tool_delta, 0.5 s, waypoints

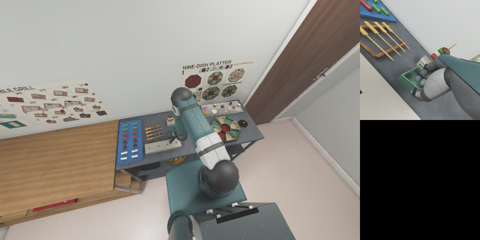R -56 941 496, -6 99 11, -38 -12 92, 17, tips 15 31 124, 21 63 125, 4 63 125. Base. Camera 985, 0 83 56, 100 0 0

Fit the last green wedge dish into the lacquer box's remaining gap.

R500499511500500500498t500502500i500498500m500497500 B500500500
